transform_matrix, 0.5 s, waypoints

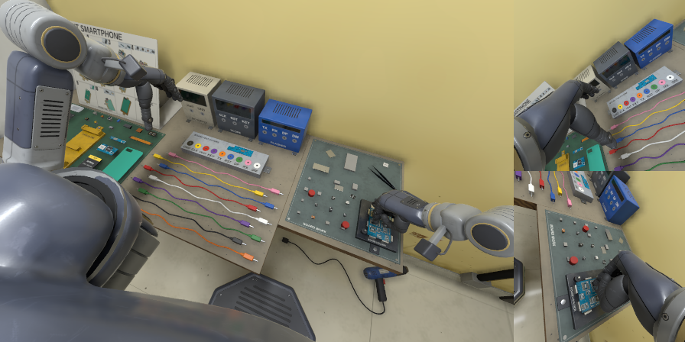R 404 -197 43, 0 0 -100, 65 76 0, 0, tips 21 44 80, 17 48 124, 6 44 74, -10 40 66, -22 39 60. L 390 392 236, 0 0 -100, -100 0 0, 96, tips 15 12 123, 21 -106 124, 4 -106 125, -13 -107 122, -28 -104 102. Base. Camera 98 27 570, 52 21 -83, 37 -93 0
right matrix: -0.756 0.655 0.002 0.404 0.655 0.756 0.001 -0.197 -0.001 0.002 -1.000 0.043; gripper: 0.000; thumb: 0.021 0.044 0.080; index: 0.017 0.048 0.124; middle: 0.006 0.044 0.074; ring: -0.010 0.040 0.066; little: -0.022 0.039 0.060
left matrix: 0.000 -1.000 -0.002 0.390 -1.000 0.000 -0.001 0.392 0.001 0.002 -1.000 0.236; gripper: 0.096; thumb: 0.015 0.012 0.123; index: 0.021 -0.106 0.124; middle: 0.004 -0.106 0.125; ring: -0.013 -0.107 0.122; little: -0.028 -0.104 0.102
base: 0.000 0.000 0.000

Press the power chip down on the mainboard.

right matrix: -0.580 0.815 -0.001 0.420 0.815 0.580 0.000 -0.199 0.000 -0.001 -1.000 0.048; index: 0.017 0.047 0.125; middle: 0.006 0.043 0.075; little: -0.022 0.039 0.059
left matrix: 0.001 -1.000 -0.001 0.390 -1.000 -0.001 -0.001 0.392 0.001 0.001 -1.000 0.236
